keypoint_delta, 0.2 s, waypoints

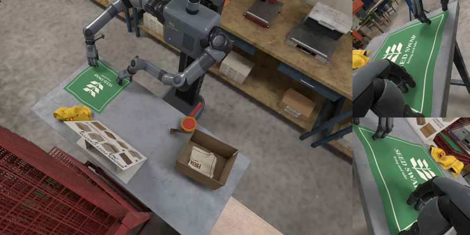R -514 1276 1030, 1 100 -1, 2 -1 -100, 50, tips 17 14 124, 27 80 125, 6 80 124, -16 80 121. L -284 1281 875, 1 100 0, 99 -1 14, 50, tips 17 -14 124, 27 -80 125, 6 -80 125, -16 -80 121. Base. Camera 1299, 6 91 42, 100 -7 0

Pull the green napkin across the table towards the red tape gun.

R500502500500499496499500505t500500500i500500500m500500500r500500500 L499501499t500500500i500500500r500500500 B500500500
